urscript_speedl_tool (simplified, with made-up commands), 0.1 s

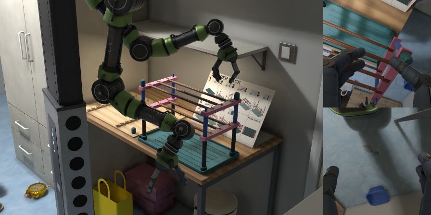R 19 928 1406, 0 100 0, 89 0 45, 126, tips 0 -75 146, 12 74 147, -12 74 147. L 283 637 1824, -5 100 2, 86 5 -51, 39, tips 0 29 145, 12 -27 146, -12 -28 147. Base. Camera 1007, 0 39 92, 100 0 0

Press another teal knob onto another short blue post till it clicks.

right: speedl(in_tool([0.000, 0.000, 0.000, 0.00, 0.00, 0.00]), a=5)
right: rq_move(0)
right: set_thumb([0.000, 0.000, 0.000])
right: set_index([0.000, 0.000, 0.000])
right: set_middle([0.000, 0.000, 0.000])
left: speedl(in_tool([0.063, -0.227, -0.021, -0.06, 0.02, -0.12]), a=5)
left: rq_move(175)
left: set_thumb([0.000, 0.000, 0.000])
left: set_index([0.000, 0.000, 0.000])
left: set_middle([0.000, 0.000, 0.000])
set_base([0.000, 0.000, 0.00])
